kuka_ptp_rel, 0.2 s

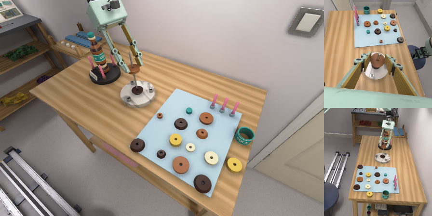R joints -21 46 91 -29 68 -37, 772 126 187, -15 -54 -83, -96 26 0, 56. Torso joints 151. Camera 365 -294 567, 53 36 -76, 53 -85 -3

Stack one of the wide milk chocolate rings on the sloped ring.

PTP_REL {A1 0.00, A2 2.53, A3 0.64, A4 -0.73, A5 -2.76, A6 1.71}
GRIP(50.3)
